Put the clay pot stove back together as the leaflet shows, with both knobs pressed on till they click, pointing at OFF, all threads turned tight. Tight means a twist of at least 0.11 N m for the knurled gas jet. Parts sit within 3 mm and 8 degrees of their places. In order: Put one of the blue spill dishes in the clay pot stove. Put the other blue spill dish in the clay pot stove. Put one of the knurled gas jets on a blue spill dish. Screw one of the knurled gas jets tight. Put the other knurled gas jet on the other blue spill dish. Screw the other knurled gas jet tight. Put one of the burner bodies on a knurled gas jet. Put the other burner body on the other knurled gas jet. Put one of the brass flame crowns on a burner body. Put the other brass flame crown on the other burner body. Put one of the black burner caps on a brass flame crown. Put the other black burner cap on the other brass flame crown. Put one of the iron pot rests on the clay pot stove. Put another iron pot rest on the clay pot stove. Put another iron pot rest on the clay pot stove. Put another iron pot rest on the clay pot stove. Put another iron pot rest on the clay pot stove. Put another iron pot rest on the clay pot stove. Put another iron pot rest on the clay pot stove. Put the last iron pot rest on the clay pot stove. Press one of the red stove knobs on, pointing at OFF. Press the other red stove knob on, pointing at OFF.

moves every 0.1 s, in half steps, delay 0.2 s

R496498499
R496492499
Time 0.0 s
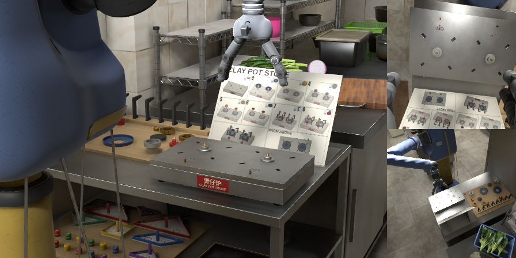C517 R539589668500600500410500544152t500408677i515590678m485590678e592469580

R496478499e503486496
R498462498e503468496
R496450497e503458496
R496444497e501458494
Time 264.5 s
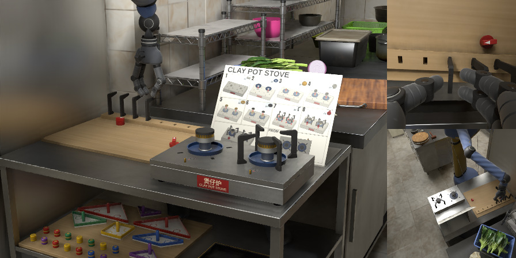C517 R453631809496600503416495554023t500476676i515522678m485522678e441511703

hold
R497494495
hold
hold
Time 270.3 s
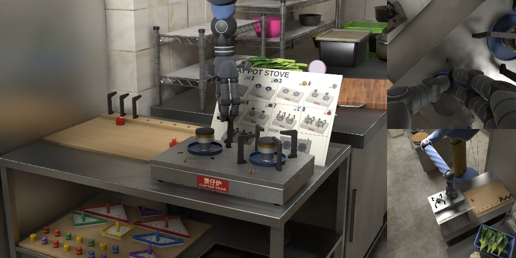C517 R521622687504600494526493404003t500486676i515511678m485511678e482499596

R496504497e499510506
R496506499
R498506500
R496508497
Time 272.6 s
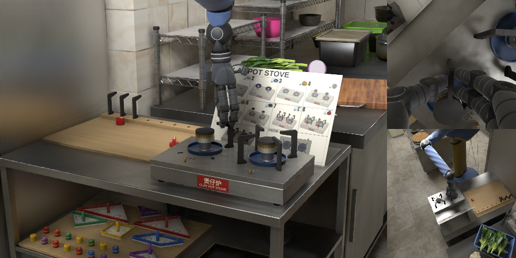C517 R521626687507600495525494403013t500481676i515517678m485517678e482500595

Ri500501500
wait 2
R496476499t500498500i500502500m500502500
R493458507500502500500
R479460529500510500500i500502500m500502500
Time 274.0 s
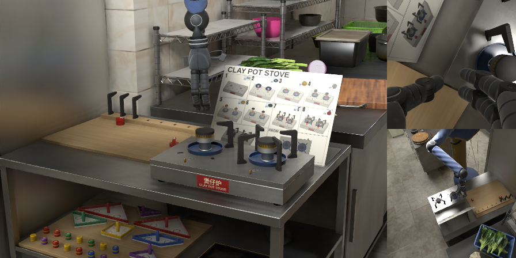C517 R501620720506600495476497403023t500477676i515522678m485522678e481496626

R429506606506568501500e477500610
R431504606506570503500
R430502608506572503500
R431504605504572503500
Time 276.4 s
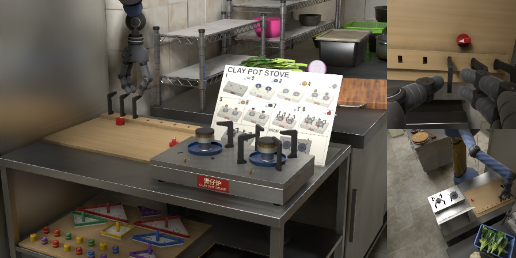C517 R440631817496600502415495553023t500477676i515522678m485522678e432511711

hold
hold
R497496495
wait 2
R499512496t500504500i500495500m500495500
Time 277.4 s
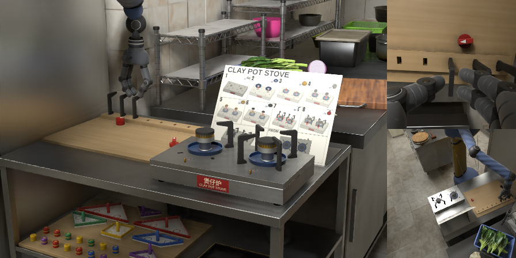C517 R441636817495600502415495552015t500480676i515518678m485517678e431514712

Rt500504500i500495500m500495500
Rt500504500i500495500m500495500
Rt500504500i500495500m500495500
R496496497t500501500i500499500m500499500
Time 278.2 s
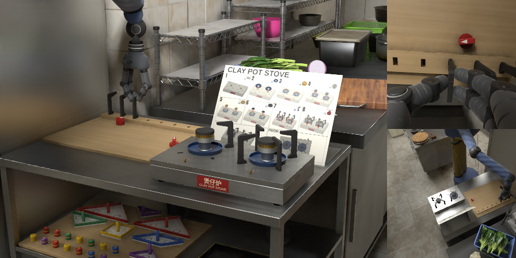C517 R440637817496600502415495552003t500485676i515511678m485511678e431515712

R496476497t500514494i500489496m500489496
R500468486i500489496m500489496
R505470468500498500500e525482480
R518472440502494500500e556470456
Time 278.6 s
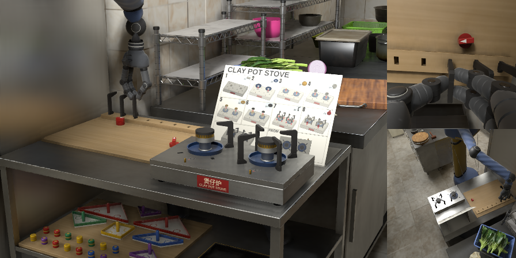C517 R441634816496600502415495552003t500486676i515511678m485511678e433513710

R527476407500492500500e574466431
R533480384500488500500e583468408
R532484373500486500500
R536480374500484502500
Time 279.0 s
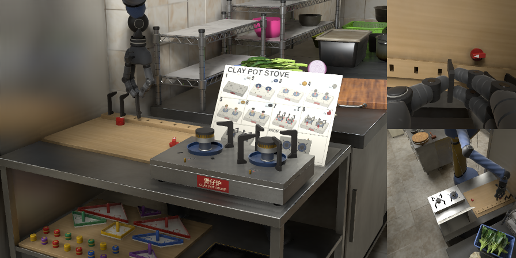C517 R446630798497600503412496547003t500486676i515511678m485511678e451505693

R536480376498482502500
R534482376498482502500
R534482376498480502500e552488399
R536482374498480502500e546486398
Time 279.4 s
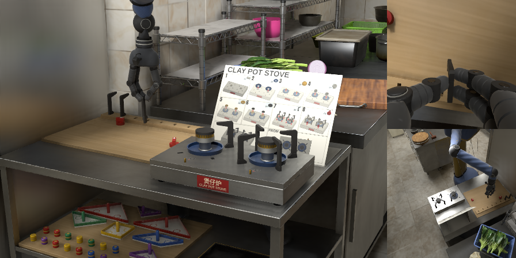C517 R454627772496600503407496536003t500486676i515511678m485511678e467501668

R534480374498478502500
R536480374498478502500
R536484374498478502500
R536482376498478502500
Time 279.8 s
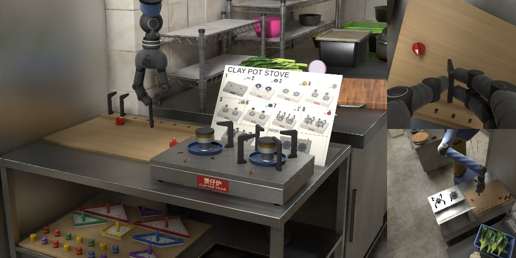C517 R462624745496600502402496520003t500486676i515511678m485511678e477498642

R536480376498478502500
R534480376498478502500
R534482376500478502500
R536482376500480502500
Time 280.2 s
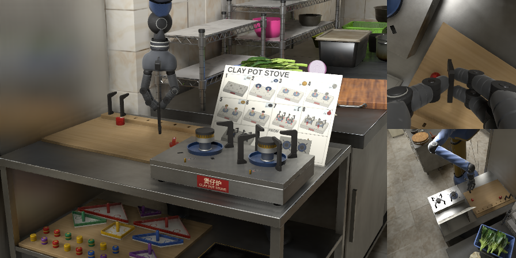C517 R471620715495600500400495502003t500486676i515511678m485511678e482498616

R540482377498480502500
R545480380498480502500e491502393
R553480385498482502500e488504397
R564480393498484502500e486502411
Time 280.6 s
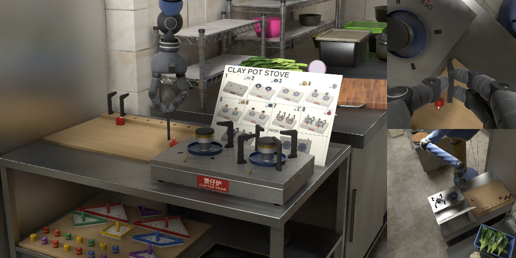C517 R481617688494600500401494487003t500486676i515511678m485511678e482497589

R576480405498486500500
R585482426500488500500
R587488451500490500500
R576504469498492500500
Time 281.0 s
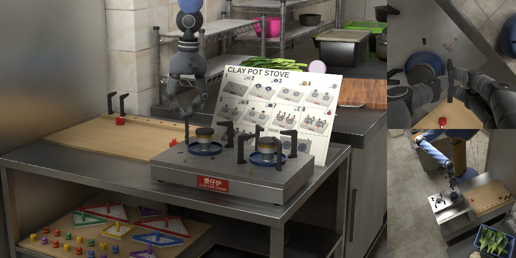C517 R495614671493600499403493477003t500486676i515511678m485511678e478497571

R555522482
R532530491500498498500
R511528496
R498518498
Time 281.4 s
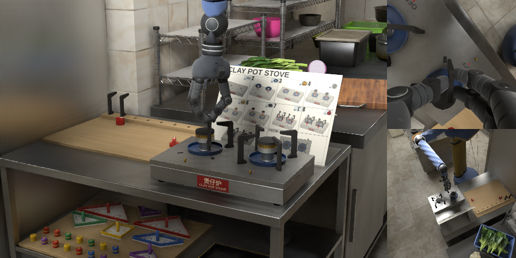C517 R509619666493600498404493473003t500486676i515511678m485511678e479496572

Re505484519
hold
Re504490515
hold
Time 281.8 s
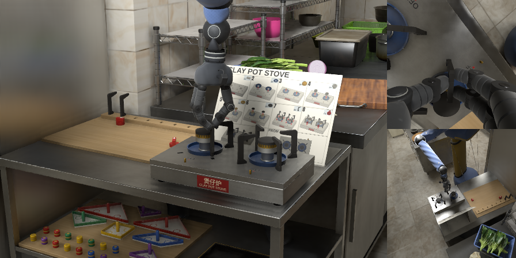C517 R509621666493600498404493474003t500486676i515511678m485511678e479494573

hold
hold
hold
hold
R496496499
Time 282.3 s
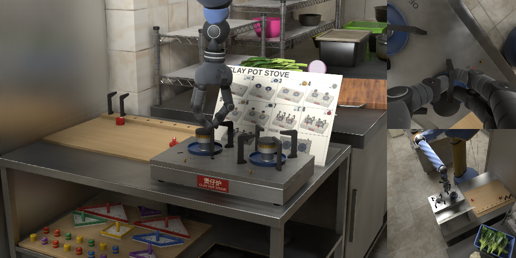C517 R509621666493600498404493474003t500486676i515511678m485511678e479494573

hold
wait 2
R500496498
R502496498498498500500
R502500498
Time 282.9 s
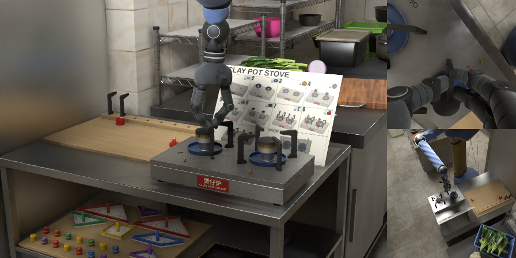C517 R509621667493600498404493473003t500486676i515511678m485511678e479494573

R500504498
R499506496
R498506498
R496508497
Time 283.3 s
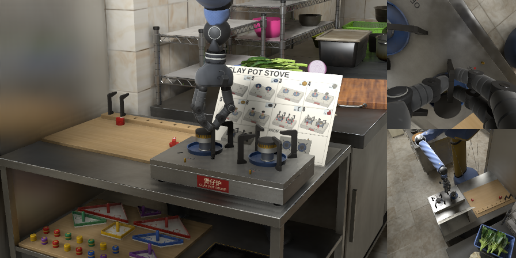C517 R510623667493600498404493473003t500486676i515511678m485511678e479494575

R496508497
R498506498
R498506498
R498506498
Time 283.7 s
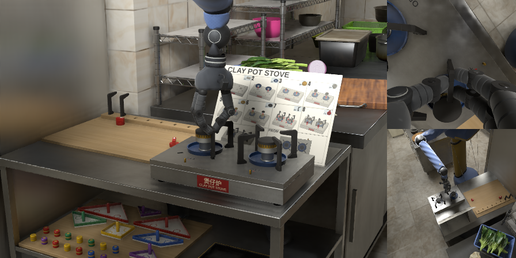C517 R510625667493600497404493473003t500486676i515511678m485511678e480494576

R496506497
R496504497
R498496498
hold
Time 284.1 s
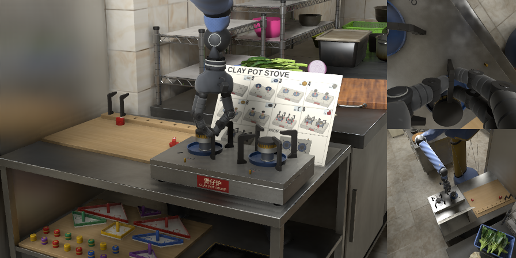C517 R509627667494600498404493473002t500486676i515511678m485511678e480494576

R498496498
hold
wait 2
Rt500512495
Rt500506498i500495498m500495498
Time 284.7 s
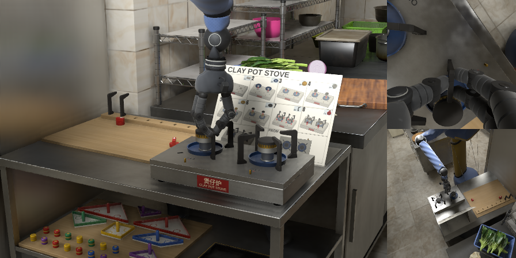C517 R510627666494600498404493473003t500486676i515511678m485511678e480494576

R496498497t500499500i500501500m500501500
Rt500498500i500502500m500502500
R498498498t500497500i500503500m500503500
Rt500497500i500504500m500504500
Rt500494500i500506500m500507500
Rt500496500
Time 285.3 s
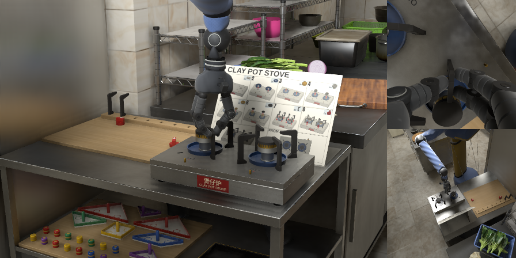C517 R510627666494600498404493473008t500483676i515514678m485514678e480494576

Ri500504500
hold
hold
hold
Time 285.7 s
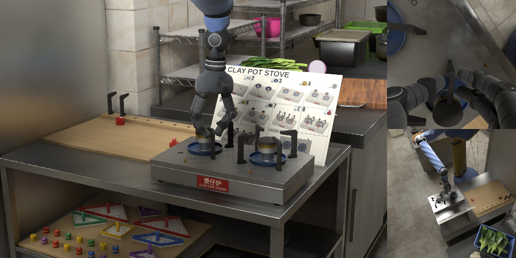C517 R510627666494600497404493473019t500479676i515520678m485520678e480494576

R496476499
R495456503t500498500i500502500m500502500
R484456522500502500500
R472466548500504500500
R455480580498508500500
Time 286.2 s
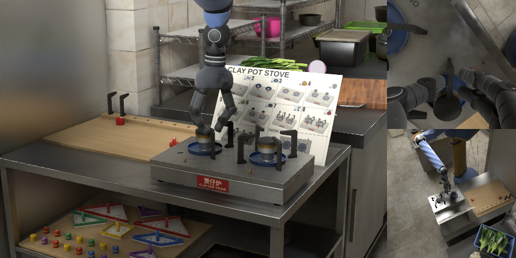C517 R508621668494600498404493473021t500478676i515521678m485521678e479493575

R445492603498512500500
R440500614498514500500
R439502616500514500500
R438504612500516500500
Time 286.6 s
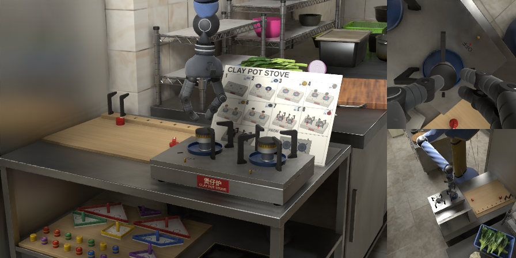C517 R500618686494600498402493480022t500477676i515522678m485522678e482495592

R438502610500518500500
R438502612500518498500
R438502612502520498500e495512607
R438502612502520498500e489506608
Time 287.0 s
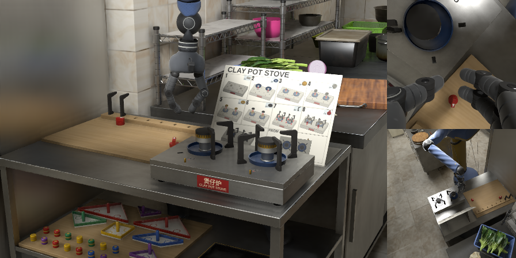C517 R485620714494600498400493494022t500477676i515522678m485522678e482498614

R440500614502520498500e483510609
R440504612500520498500e476512612
R438504610500522498500
R438502612502522498500
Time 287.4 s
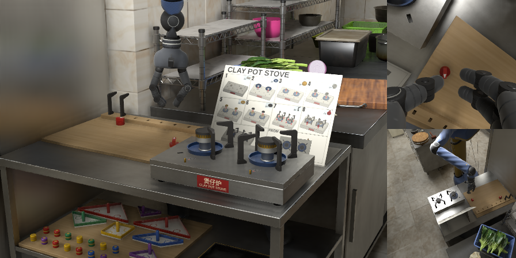C517 R474621736494600499400494508022t500477676i515522678m485522678e479500637

R438504610502522498500
R438502612502520498500
R438502612502520498500
R440504610502520498500e444512609
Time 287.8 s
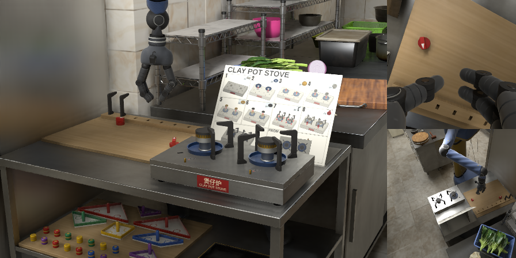C517 R461623761495600500403495524022t500477676i515522678m485522678e470503661

R440502612502520498500
R438500614502518498500
R436504609502518498500
R438504610502516498500
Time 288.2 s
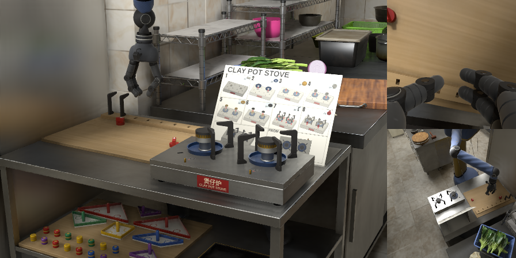C517 R448624786495600501408495538022t500477676i515522678m485522678e457506684

R443502606502514498500
R449504595502512498500
R452506584502510498500
R461508567500506498500
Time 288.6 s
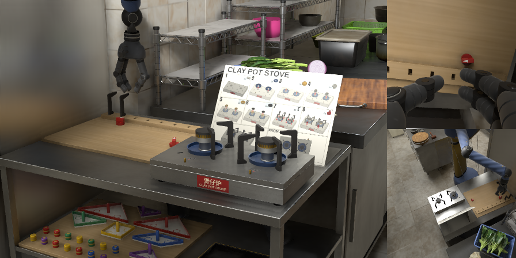C517 R435626810495600502413495549022t500477676i515522678m485522678e439510705

R470512550500504498500
R483516530
R492516513502502498500
R496508501
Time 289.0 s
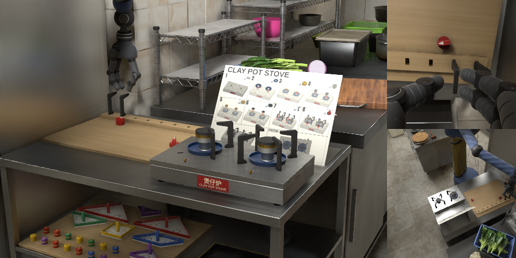C517 R427630825495600501415495553022t500477676i515522678m485522678e423514718

hold
hold
hold
hold
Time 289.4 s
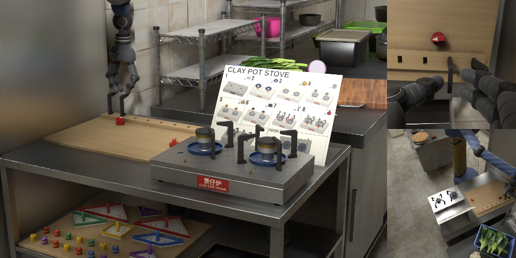C517 R427631825496600502416495553022t500477676i515522678m485522678e422515718

hold
R499496496
hold
hold
hold
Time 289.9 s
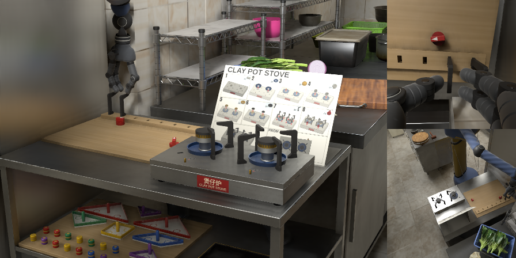C517 R427631825496600502416495553022t500477676i515522678m485522678e422515718

R497512493500498500500t500504500i500495500m500495500e480510513
R497526493
R499526496t500504500i500495500m500495500
R498518498t500504501i500494500m500495500
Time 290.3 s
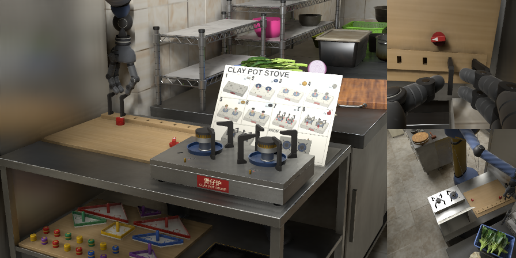C517 R427634825496600502415495553017t500480676i515519678m485519678e422515718

Rt500504501i500495500m500495500
R497498495t500505500i500494500m500495500
Rt500506500i500494500m500494500
Rt500501500i500494500m500494500
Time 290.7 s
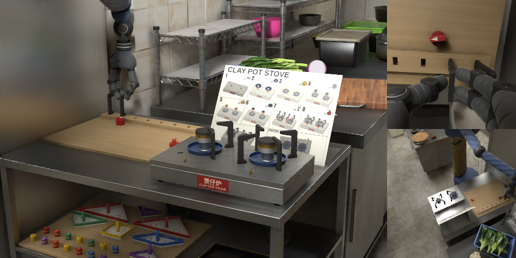C517 R427637825496600502415495553006t500484677i515513679m485513678e421517719

Rt500504498i500497498m500497498
Rt500510495i500494496m500494496
Rt500516492i500491495m500491495
Rt500516493i500489495m500490496
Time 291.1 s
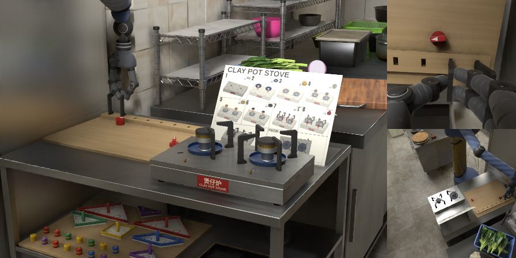C517 R427637825496600502415495553004t500485677i515511678m485512678e421517719

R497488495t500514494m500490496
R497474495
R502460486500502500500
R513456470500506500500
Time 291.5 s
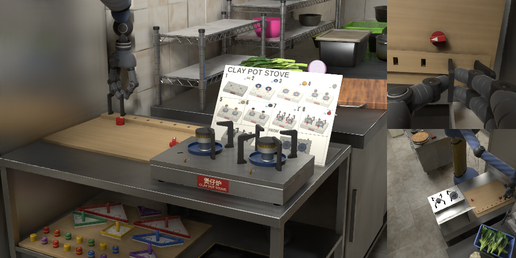C517 R427634825496600502415495553003t500486676i515511678m485512678e422516718

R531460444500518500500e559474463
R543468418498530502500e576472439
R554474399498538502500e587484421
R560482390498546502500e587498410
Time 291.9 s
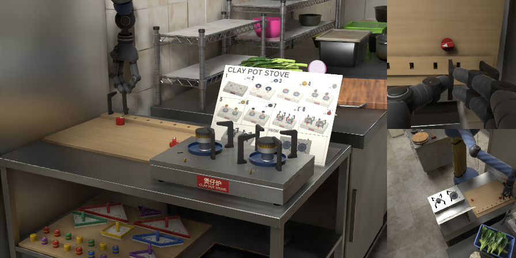C517 R434628814496600503423495563003t500486676i515511678m485512678e437509707

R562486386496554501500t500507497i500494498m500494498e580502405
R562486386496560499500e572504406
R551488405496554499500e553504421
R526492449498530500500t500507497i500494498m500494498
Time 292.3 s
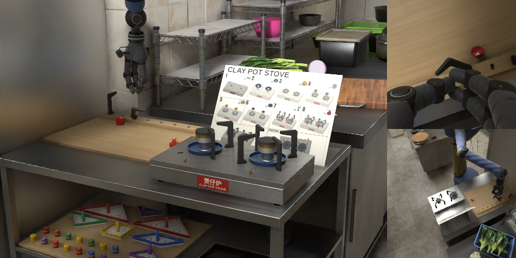C517 R447625791498600503452496588000t500494673i515505676m485506676e457508684

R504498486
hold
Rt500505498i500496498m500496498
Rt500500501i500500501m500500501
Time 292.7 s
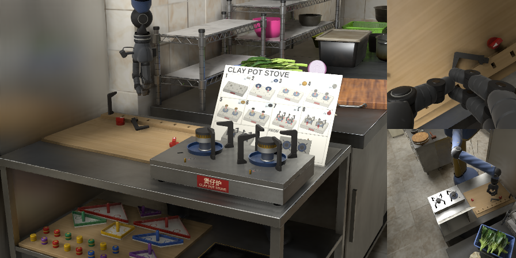C517 R451624785498600503464497593000t500494674i515505676m485505676e461508679

R499492496t500497502i500502501m500502501
R499482496498500498500t500494502i500506502m500506502e492488513
R496472497496500497500t500487502i500512501m500512501e489472520
R496472499496500497500t500485501i500515501m500515501e489472520
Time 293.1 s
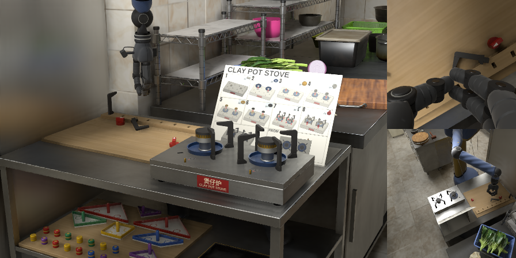C517 R451622784499600502464498593000t500490676i515509678m485509678e461506679

R498480500i500512500m500512500e491484519
R498486500t500494500
hold
hold
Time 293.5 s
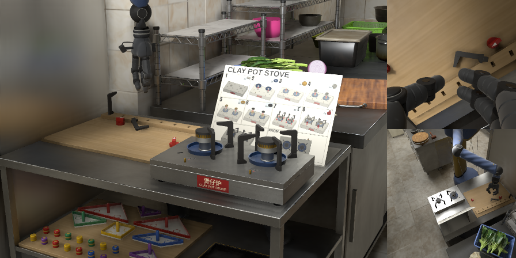C517 R451619785500600500464500593023t500476676i515522678m485522678e460501681

Rt500499500i500501500
Ri500502501m500501501
Rt500488504i500512504m500512504
Rt500468507i500532506m500532506
Rt500448504i500554502m500555502
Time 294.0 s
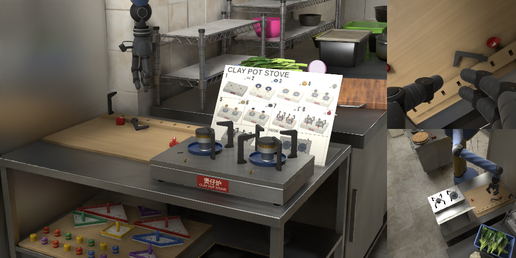C517 R451619785500600500464500593025t500475677i515523678m485523678e460501681

Rt500444496i500555496m500555496
Rt500464494i500538494m500538494
Rt500481494i500519495m500519495
Rt500492497m500507498
